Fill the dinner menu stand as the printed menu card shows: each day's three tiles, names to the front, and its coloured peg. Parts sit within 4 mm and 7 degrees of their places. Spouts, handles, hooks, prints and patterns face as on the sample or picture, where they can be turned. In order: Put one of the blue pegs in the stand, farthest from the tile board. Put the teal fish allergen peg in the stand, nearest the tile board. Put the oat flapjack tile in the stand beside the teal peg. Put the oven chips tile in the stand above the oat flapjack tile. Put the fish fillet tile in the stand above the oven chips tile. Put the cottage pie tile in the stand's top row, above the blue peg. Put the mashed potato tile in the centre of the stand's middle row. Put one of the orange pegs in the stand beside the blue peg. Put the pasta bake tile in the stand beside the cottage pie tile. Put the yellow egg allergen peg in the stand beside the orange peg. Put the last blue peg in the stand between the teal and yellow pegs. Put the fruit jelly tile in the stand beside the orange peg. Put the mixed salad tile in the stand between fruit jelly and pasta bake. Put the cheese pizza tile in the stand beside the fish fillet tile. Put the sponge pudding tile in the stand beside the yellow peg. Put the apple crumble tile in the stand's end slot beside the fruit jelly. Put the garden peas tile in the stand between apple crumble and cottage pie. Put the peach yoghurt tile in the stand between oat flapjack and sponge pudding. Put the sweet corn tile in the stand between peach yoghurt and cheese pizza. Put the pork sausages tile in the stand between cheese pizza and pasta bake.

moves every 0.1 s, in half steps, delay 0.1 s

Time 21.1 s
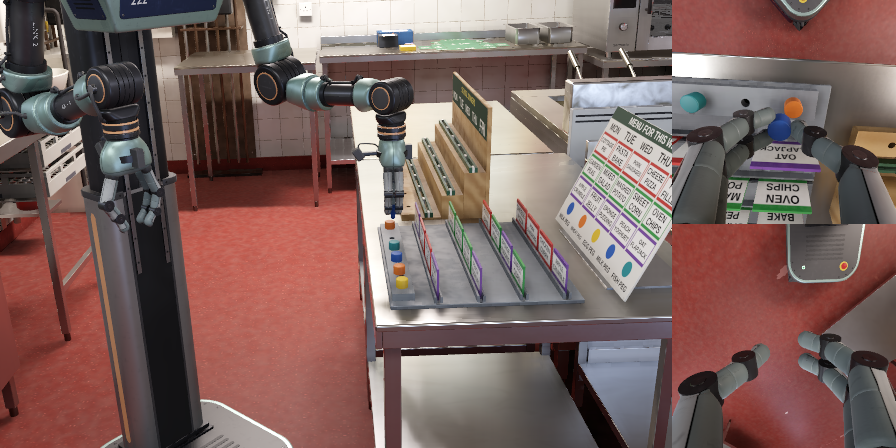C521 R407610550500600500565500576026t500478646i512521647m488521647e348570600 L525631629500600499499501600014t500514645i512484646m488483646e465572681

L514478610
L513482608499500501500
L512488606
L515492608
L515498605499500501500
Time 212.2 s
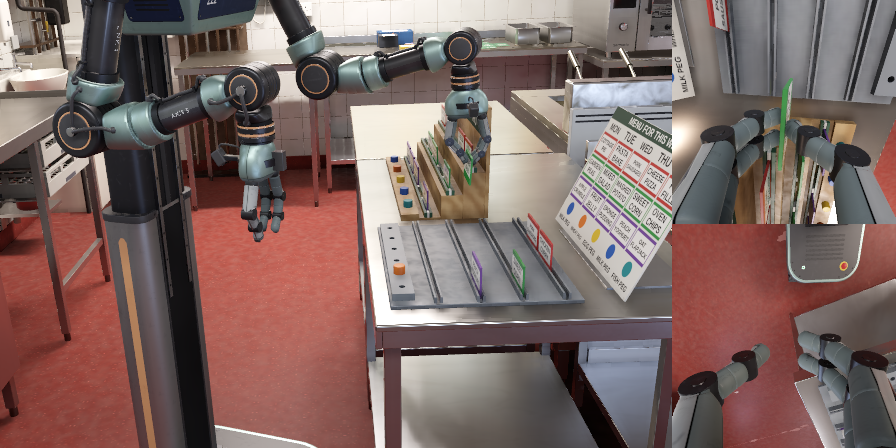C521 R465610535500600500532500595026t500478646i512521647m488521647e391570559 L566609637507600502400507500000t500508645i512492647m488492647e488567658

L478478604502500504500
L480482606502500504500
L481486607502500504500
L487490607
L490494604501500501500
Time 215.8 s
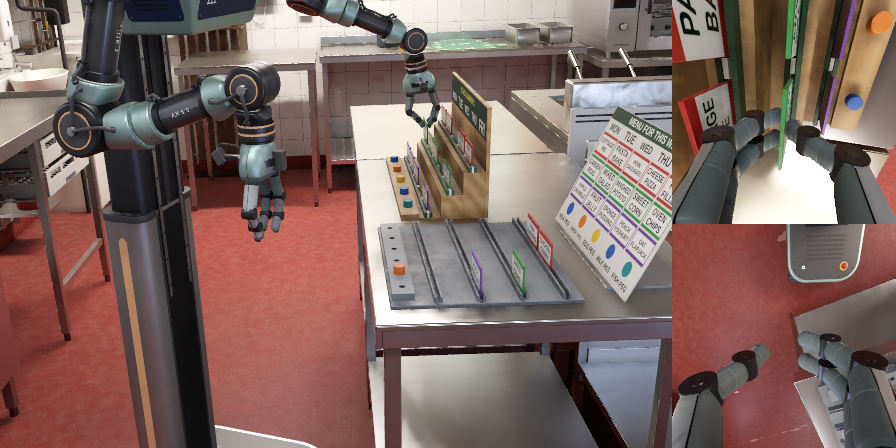C521 R465610535500600500532500595026t500478646i512521647m488521647e391570558 L558619763517598507401517498000t500508645i512492647m488492647e480528734

L500512497494498495500
L499512501492496490500
L497508506492492490500
L497506506494488492500
L499502501497490494500
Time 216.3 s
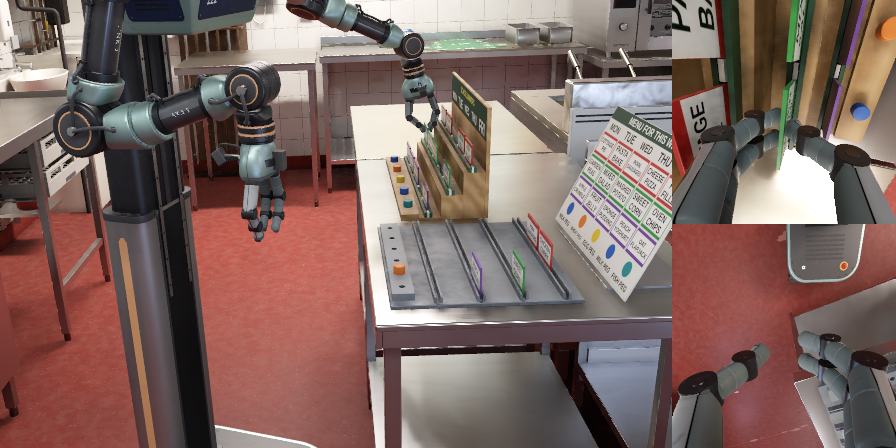C521 R465610535500600500532500595026t500478646i512521647m488521647e391570558 L558623763522597503403522493000t500508645i512493647m488491647e480530733

hold
hold
hold
hold
L497496497
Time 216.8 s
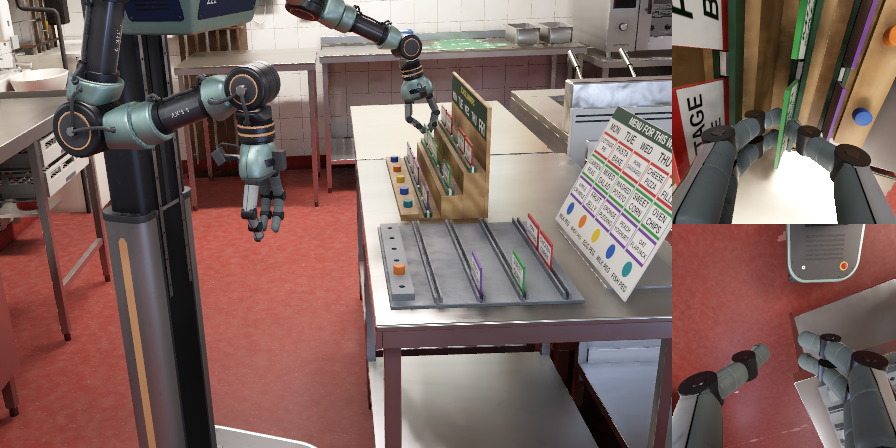C521 R465610535500600500532500595026t500478646i512521647m488521647e391570558 L558623763524597503403524489000t500508645i512493647m488491647e479530733

L498494496
L498496496
hold
Li500507497m500510496
hold
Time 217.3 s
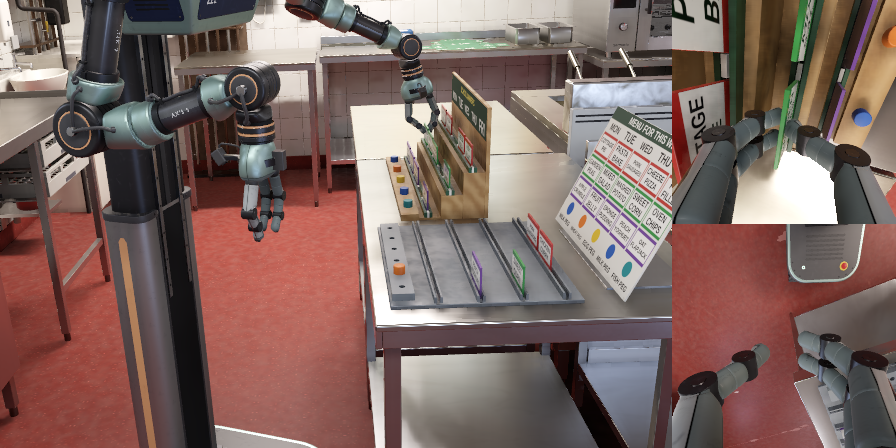C521 R465610535500600500532500595026t500478646i512521647m488521647e391570558 L558623763524597503403524490000t500508645i512493647m488491647e479530733

Lt500495498i500503499m500505498
L499498499499498499500t500499500i500501500m500500501
L499498499499496499500t500501500i500498500m500498500
L499498499500496500500t500503500i500497500m500497500
Lt500504499i500496499m500497499
L497498497
Lt500502500i500497500
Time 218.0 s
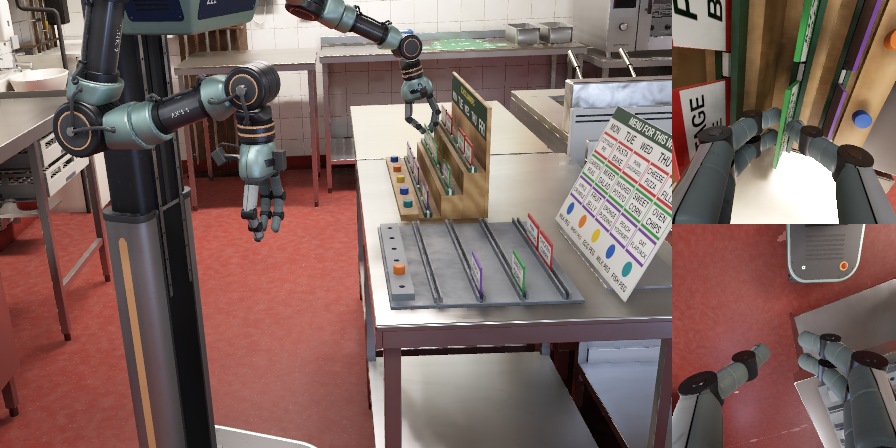C521 R465610535500600500532500595026t500478646i512521647m488521647e391570558 L558623763524597503404524487007t500512645i512489647m488488647e479530733

hold
hold
hold
hold
hold
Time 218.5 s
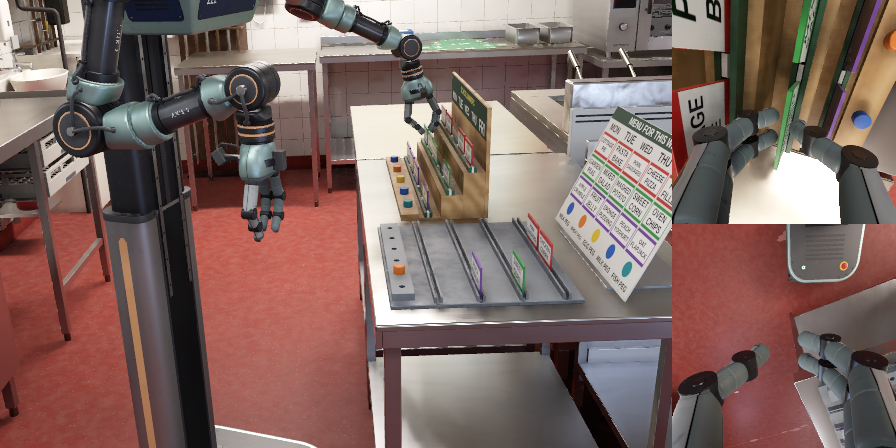C521 R465610535500600500532500595026t500478646i512521647m488521647e391570558 L558623763524597503404524487010t500514645i512487647m488487647e479530733

Lm500501499
hold
hold
L497484500t500506500i500494500m500493500
L497470500
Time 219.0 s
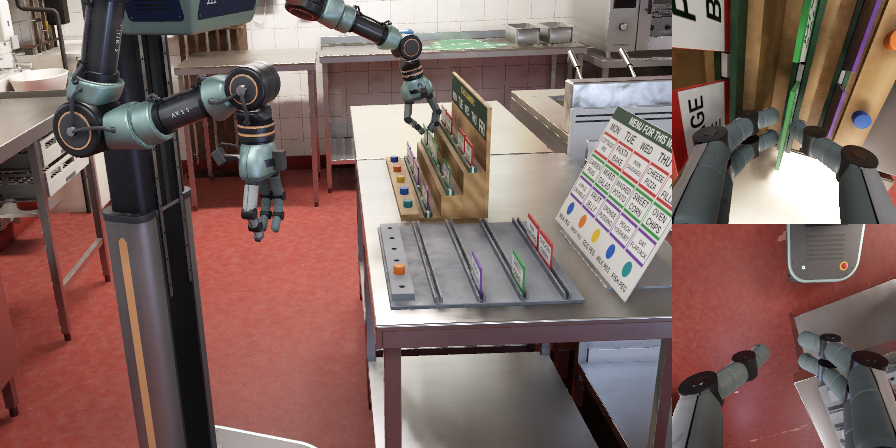C521 R465610535500600500532500595026t500478646i512521647m488521647e391570558 L558623763524597503404524487010t500514645i512487647m488488646e479530733

L496468499
L495474490
L493480469500500503500t500501500
L490486445502500504500
L487490419500502506500
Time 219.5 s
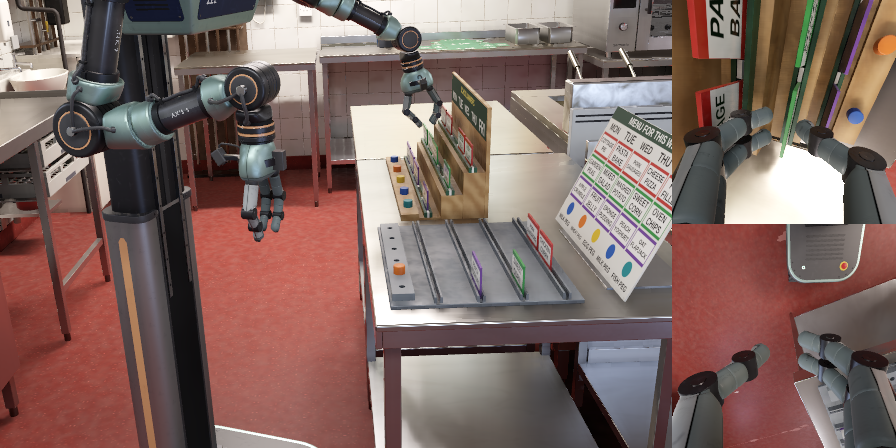C521 R465610535500600500532500595026t500478646i512521647m488521647e391570558 L557617759522597503403523487022t500520645i512481647m488481646e478519738

L485490397502502507500
L486490387502502507500
L486490387500502508500
L487490389500502508500
L491488387499502507500
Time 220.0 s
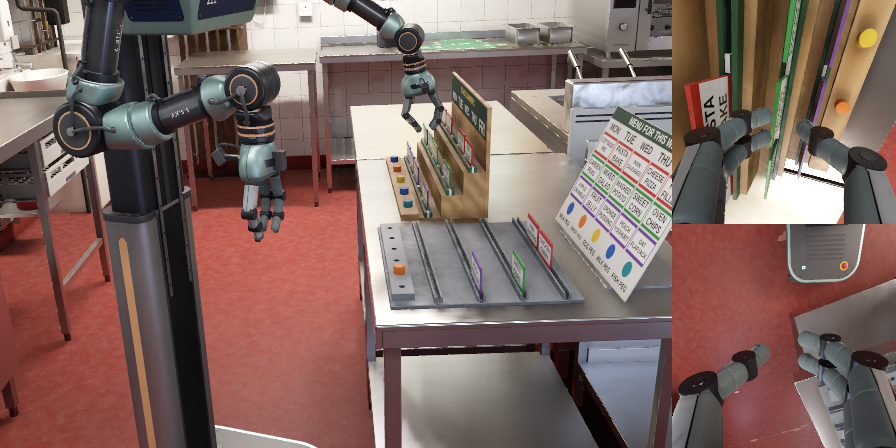C521 R465610535500600500532500595026t500478646i512521647m488521647e391570558 L554615731516599505402516490022t500520645i512481647m488481646e478517739

L497486387500502506500
L500482387500502506500
L506478386500502506500
L510476390500502506500
L514476389500502506500
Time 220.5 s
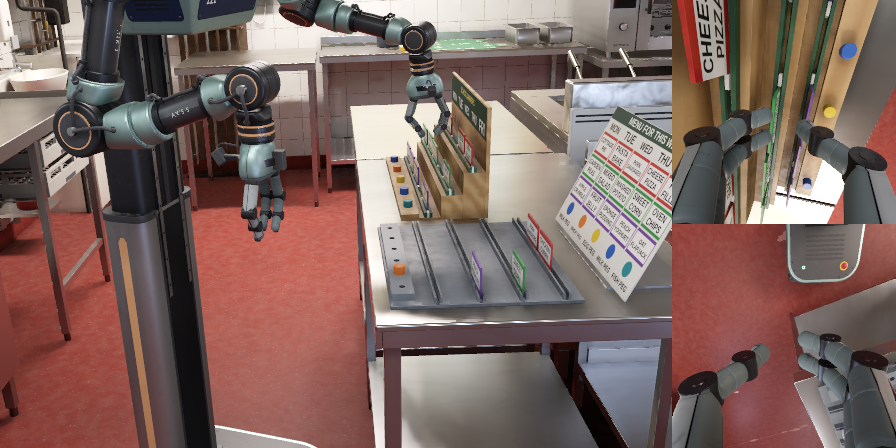C521 R465610535500600500532500595026t500478646i512521647m488521647e392570559 L555611701511599505401511491022t500520645i512481647m488481646e477541726

L516478390500502506500
L513482387500502506500
L509486389500504503500
L506490386500504503500
L504494388
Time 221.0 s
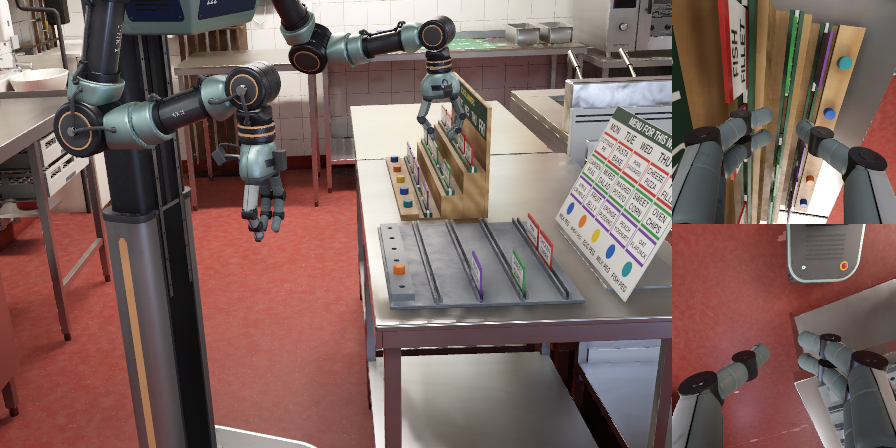C521 R465610535500600500532500595026t500478646i512521647m488521647e392570559 L559607675507600504400507493022t500520645i512481647m488481646e482560702

L504500391499502501500
L504506391499502501500
L507510391499502501500
L507516388497504500500
L510518393
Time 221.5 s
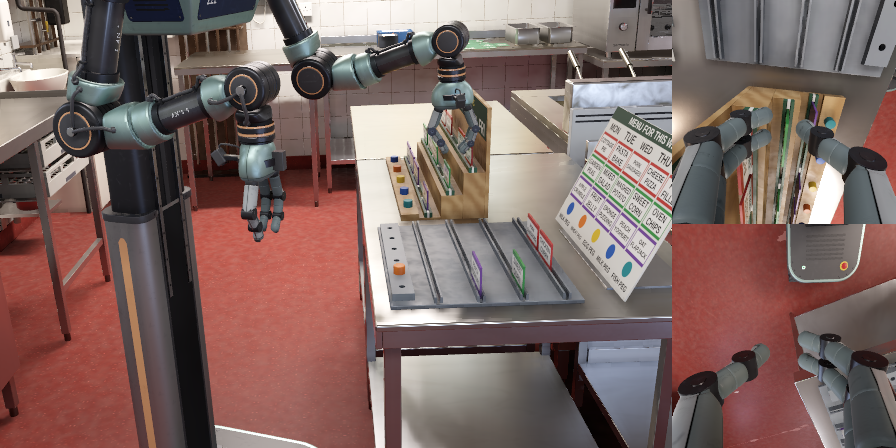C521 R465610535500600500532500595026t500478646i512521647m488521647e391570559 L561608642505600503400505496022t500520645i512481647m488481646e485568663

L510522393497502500500
L513528399497502500500
L516534401497502497500
L517536421497502497500
L517536443
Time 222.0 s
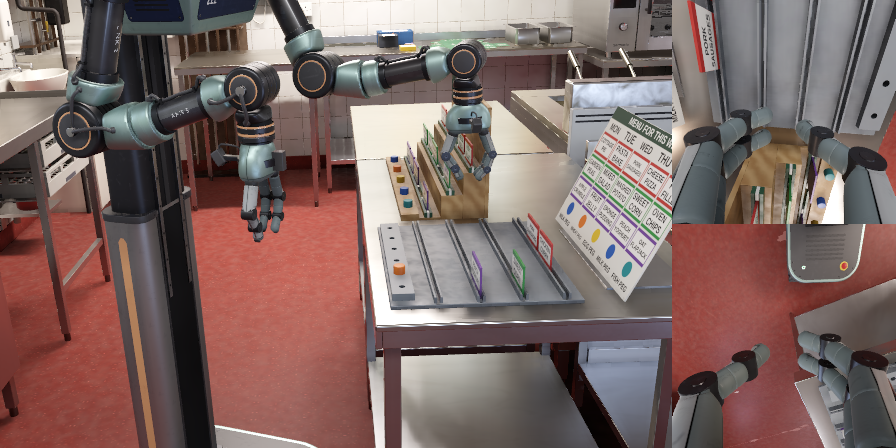C521 R465610535500600500532500595026t500478646i512521647m488521647e391570559 L565616613505600501400505498022t500520645i512481647m488481646e489563641

L514530470
L509520490
L503510500499502499500
hold
hold
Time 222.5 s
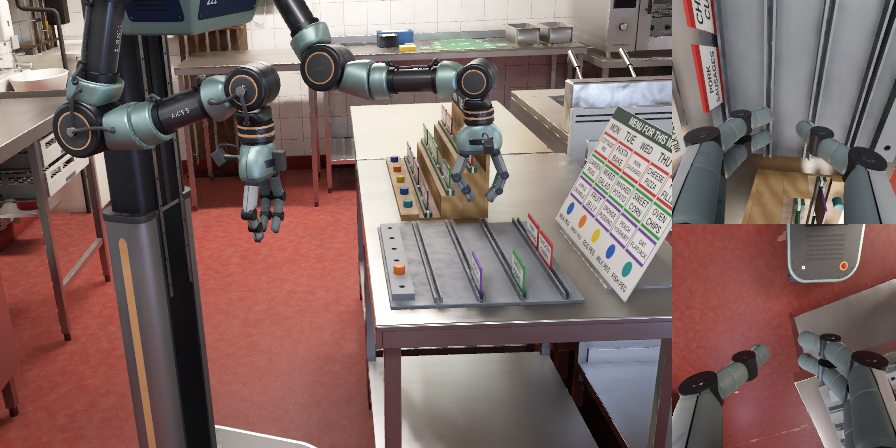C521 R465610535500600500532500595026t500478646i512521647m488521647e391570559 L568623607505600500400505499022t500520645i512481647m488481646e492561639

hold
hold
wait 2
L500498503
hold
hold
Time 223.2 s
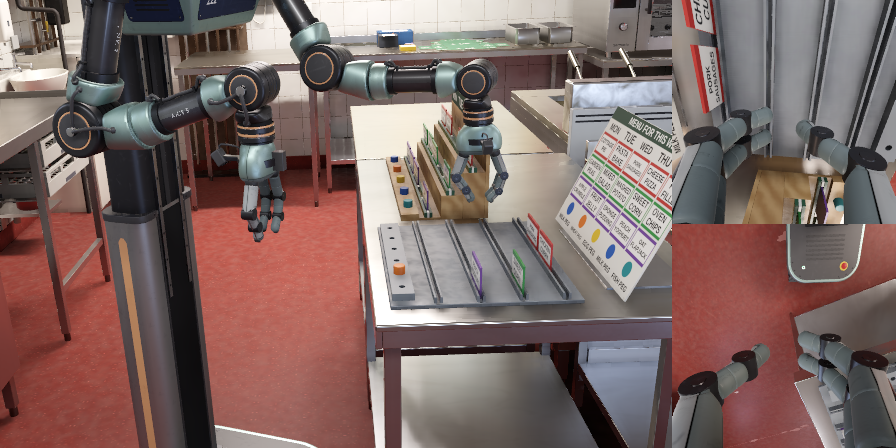C521 R465610535500600500532500595026t500478646i512521647m488521647e391570559 L569623608505600500400505499022t500520645i512481647m488481646e492561639

hold
B500497500
B502488500
L497498500 B504474500
B506460499
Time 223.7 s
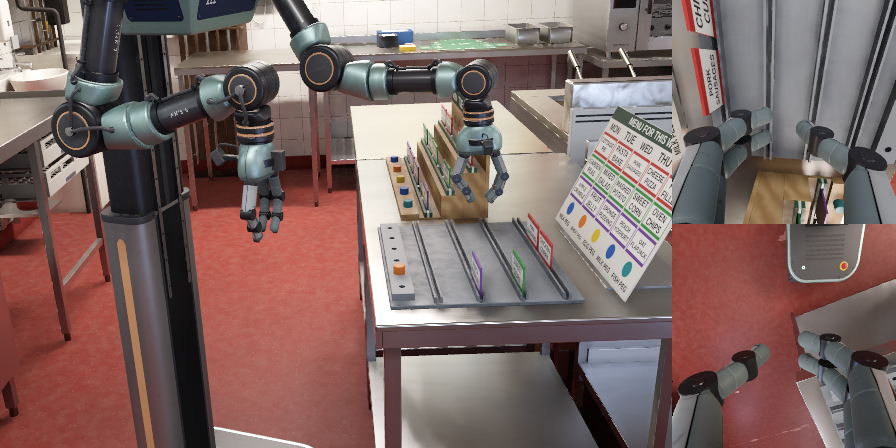C521 R464609532500600500532500595026t500478646i512521647m488521647e390570554 L568623604505600499400505499022t500520645i512481647m488481646e491561634

B507450499
B509442499
B509438499
B509438499
B508443499
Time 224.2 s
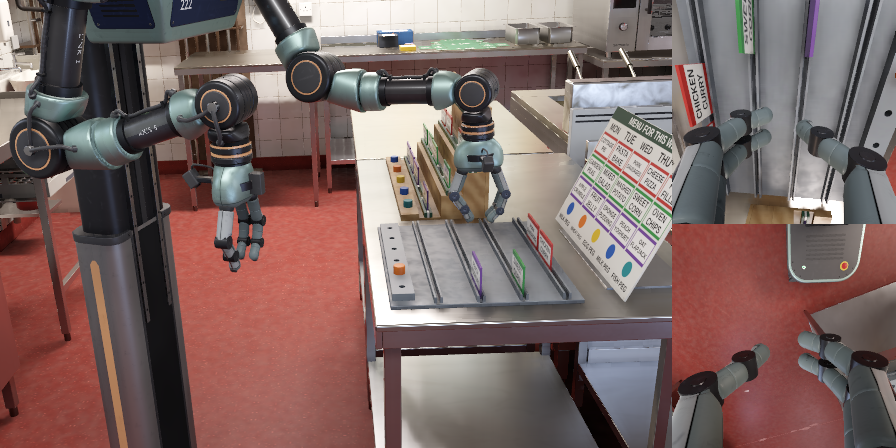C521 R458610502500600501532499595026t500478646i512521647m488521647e386570530 L562623575505600500400505500022t500520645i512481647m488481646e487560610

B508450499
B506461499
B504472500
B502486500
hold
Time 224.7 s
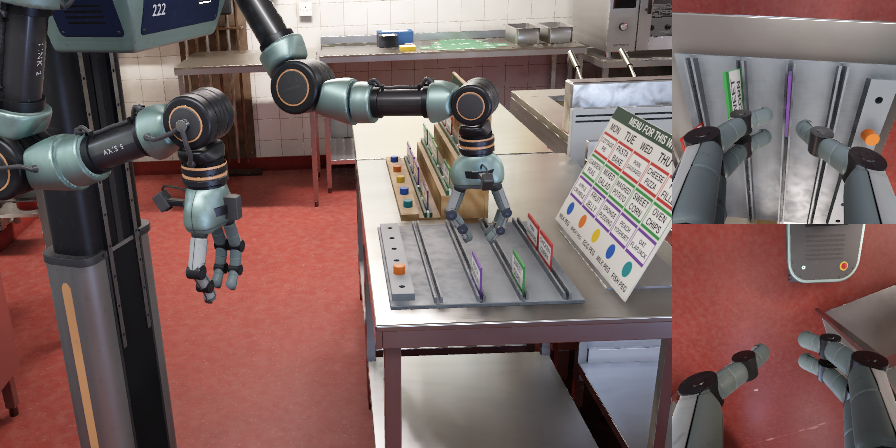C521 R454610479500600501532499595026t500478646i512521647m488521647e380570505 L558622552505600501400506500022t500520645i512481647m488481646e482561585

hold
hold
hold
hold
hold
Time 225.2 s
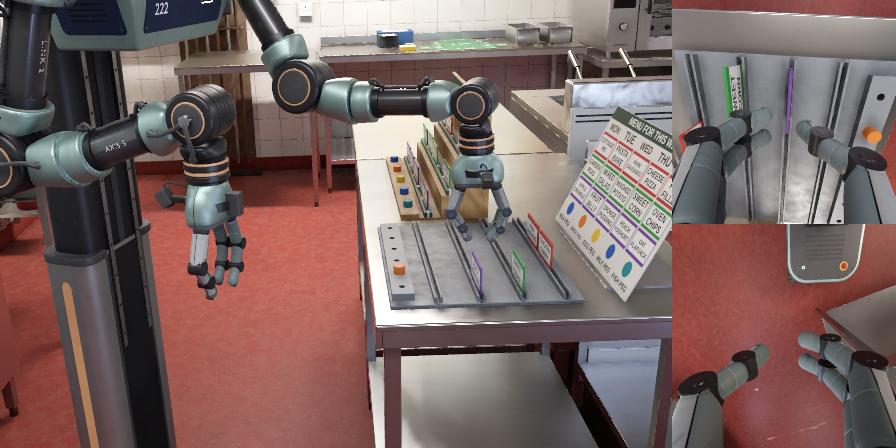C521 R454610481500600500532500595026t500478646i512521647m488521647e380570505 L558623554505600500400505500022t500520645i512481647m488481646e482561585

hold
hold
hold
L497506503
L497512500
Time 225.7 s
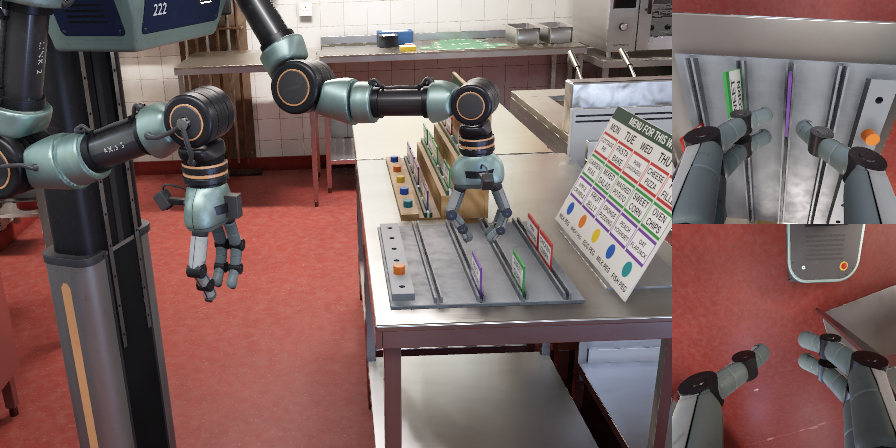C521 R454610481500600500532500595026t500478646i512521647m488521647e380570505 L558623553505600500400505500022t500520645i512481647m488481646e482561585

L496520499
L494526500
L496522502
L497514503
L499504501
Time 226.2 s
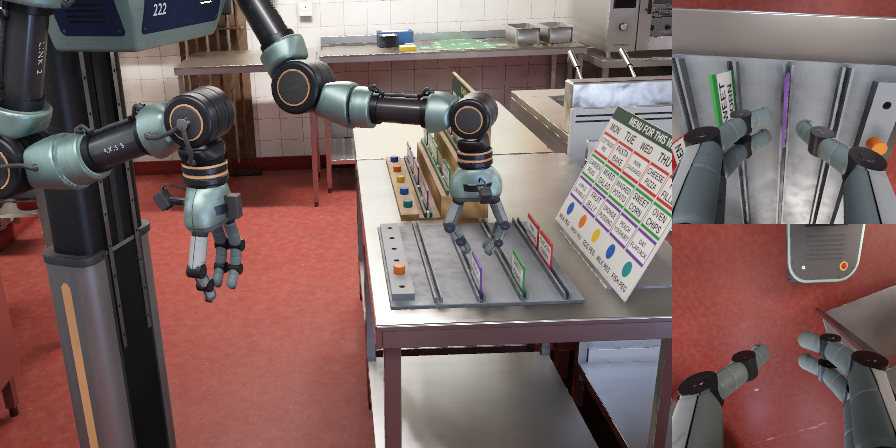C521 R454610481500600500532500595026t500478646i512521647m488521647e380570505 L557629553505600500400505500022t500520645i512481647m488481646e482561585

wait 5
L497498500
hold
hold
hold
L497512500499498501500t500495500i500505500m500505500
L499526499
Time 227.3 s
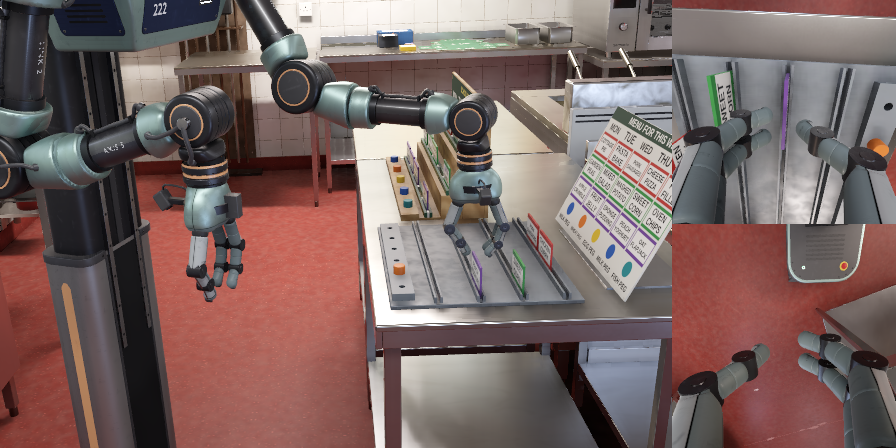C521 R454610481500600500532500595026t500478646i512521647m488521647e380570505 L557629553505600500400505500022t500520645i512481647m488481646e482561585

L500530500t500495500i500505500m500505500
L499526501499500499500t500495500i500506500m500505500
L499516501t500495500i500505500m500505500
L499508501t500495500i500506500m500505500
Lt500495500i500506500m500505500
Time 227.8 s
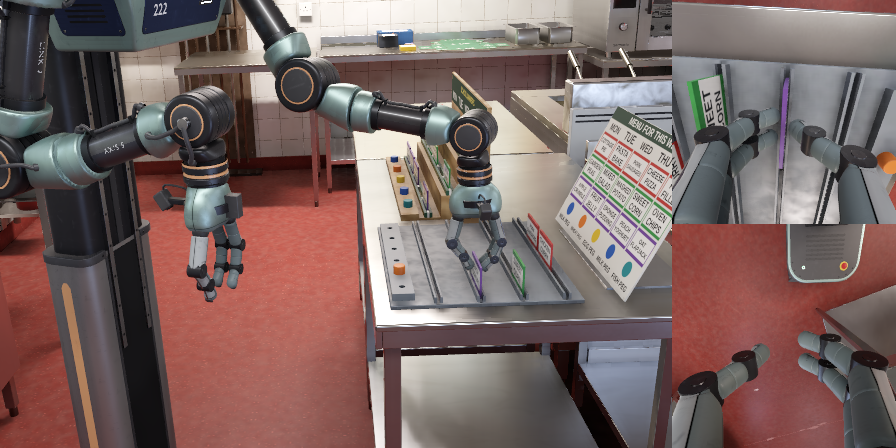C521 R454610481500600500532500595026t500478646i512521647m488521647e380570505 L557636552505600499400505499007t500512645i512489647m488488647e484560586

L499494501t500495500i500506500m500505500
L499484501t500500499i500501499m500505500
L497472503t500497498i500504498m500502499
L496462507t500493497i500506497m500504498
L497456519t500488495i500508496m500506496
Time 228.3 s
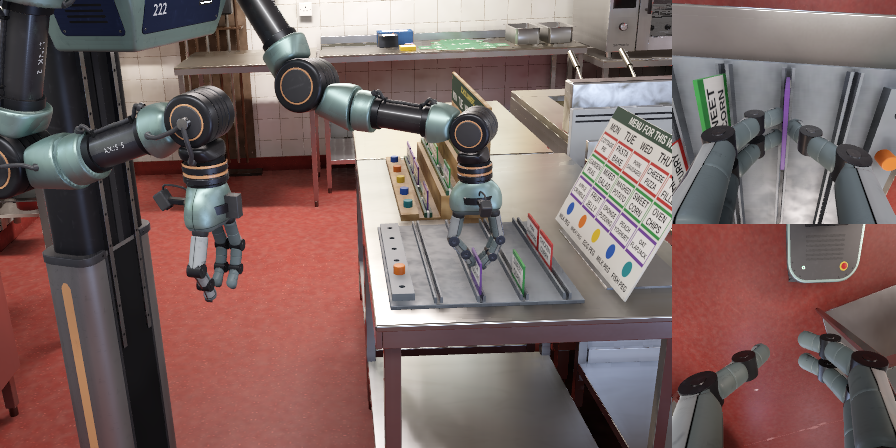C521 R454610481500600500532500595026t500478646i512521647m488521647e380570505 L557632553505600499400505499002t500510646i512492647m488492647e482561586

L497454545501500499500
L497456572i500508497m500507497
L495462592501500499500
L494468602
L494476605501500499500
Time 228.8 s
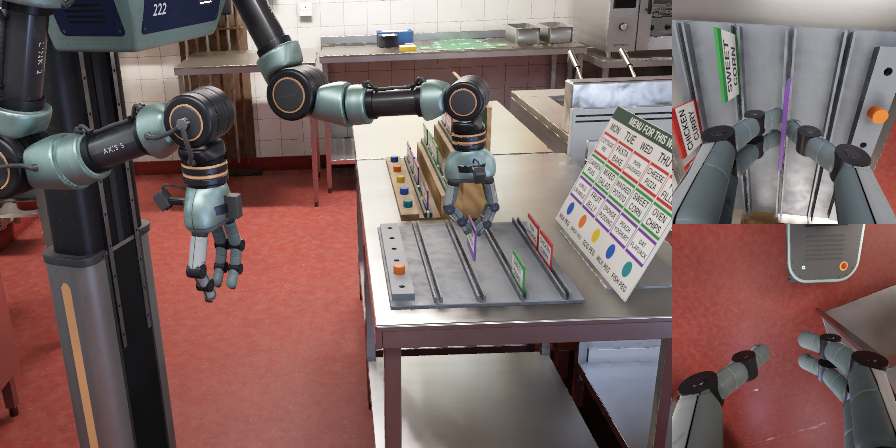C521 R454610481500600501532499595026t500478646i512521647m488521647e380570505 L557622566507600500400507499000t500509645i512493647m488492646e478565595

L495482604
L495488606501500499500
L495492604
L495494606501500499500
L495496606
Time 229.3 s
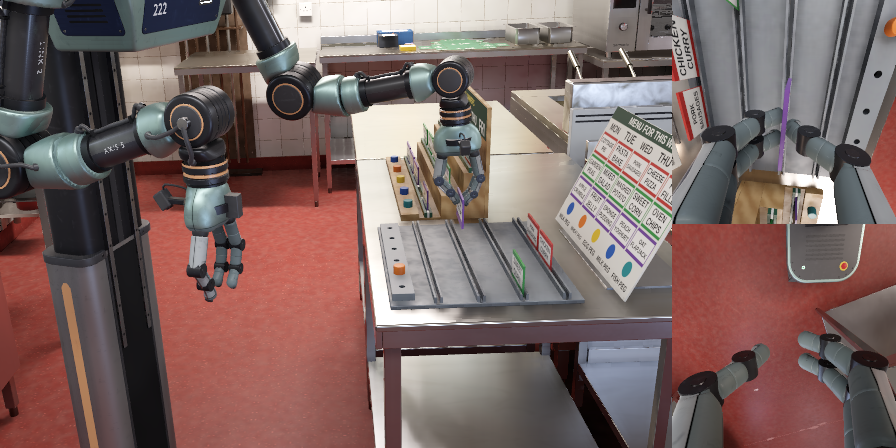C521 R454610481500600500532500595026t500478646i512521647m488521647e380570505 L556618598508600501400508499000t500509645i512493647m488492647e475567625

L497500605503500500500
L497500605
L497498605501500499500
L497494608503500497500
L495492604
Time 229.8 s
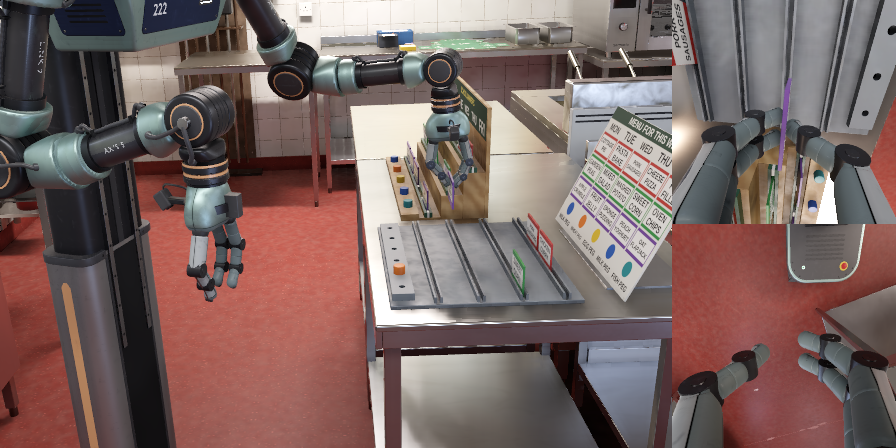C521 R454610481500600500532500595026t500478646i512521647m488521647e381570505 L555618627509600502400509499000t500509645i512493647m488492647e473558650

L495492604
L495492604501500499500
L494494605
L492496604501500499500
L490498604
